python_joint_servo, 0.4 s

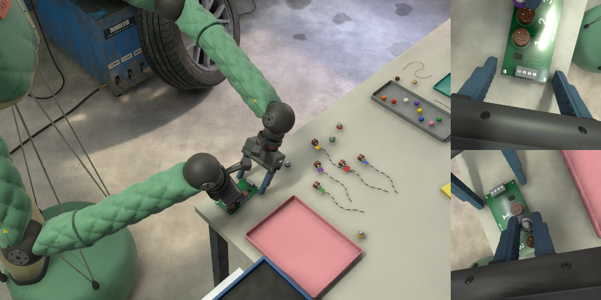R joints -1 16 6 117 -149 88 -17, 663 -342 59, 45 25 -86, 38 -92 -7, 17. L joints 62 1 -88 64 -86 74 -85, 708 -278 17, -40 -30 -87, -61 79 0, 72. Torso joints 873. Camera 540 -1119 1141, 8 65 -75, 99 -14 -2
right.servo_j([-0.018, 0.281, 0.106, 2.038, -2.594, 1.533, -0.289])
right.gripper.move(0.017)
left.servo_j([1.074, 0.020, -1.538, 1.119, -1.507, 1.290, -1.475])
left.gripper.move(0.072)
torso.move(0.873)

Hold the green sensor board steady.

right.gripper.move(0.000)
left.servo_j([1.074, 0.019, -1.538, 1.118, -1.506, 1.291, -1.474])
left.gripper.move(0.032)
